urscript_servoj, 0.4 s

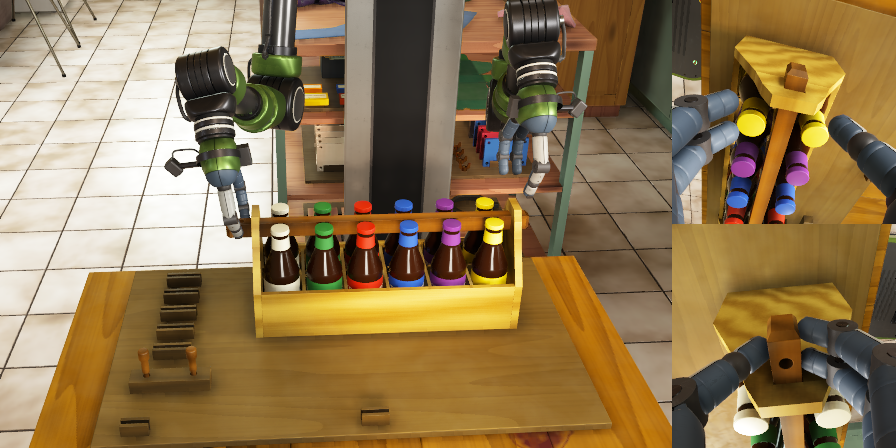R joints 10 10 115 18 -90 170, 538 -247 936, -6 15 -99, -99 -15 4, 17, tips 0 -17 145, 12 17 146, -12 17 146. L joints -5 4 136 -10 -101 -162, 465 192 1001, 2 -8 -100, 96 28 0, 59, tips 0 39 145, 12 -38 147, -12 -38 147. Torso joints 616. Base. Camera 1645 1 1599, -86 -7 -51, -8 100 0
servoj([0.1733, 0.1767, 2.0020, 0.3144, -1.5682, 2.9730]) # right
rq_move(221) # right
set_thumb([0.000, -0.017, 0.145]) # right
set_index([0.012, 0.017, 0.146]) # right
set_middle([-0.012, 0.017, 0.146]) # right
servoj([-0.0931, 0.0661, 2.3768, -0.1770, -1.7569, -2.8302]) # left
rq_move(135) # left
set_thumb([0.000, 0.039, 0.145]) # left
set_index([0.012, -0.038, 0.147]) # left
set_middle([-0.012, -0.038, 0.147]) # left
set_torso([0.616])
set_base([0.000, 0.000, 0.0000])

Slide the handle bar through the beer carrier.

servoj([0.1713, 0.2361, 2.0345, 0.3167, -1.6549, 2.9631]) # right
rq_move(207) # right
set_thumb([0.000, -0.020, 0.145]) # right
set_index([0.012, 0.020, 0.146]) # right
set_middle([-0.012, 0.020, 0.146]) # right
rq_move(133) # left
set_middle([-0.012, -0.039, 0.146]) # left
set_base([0.000, 0.000, -0.0002])
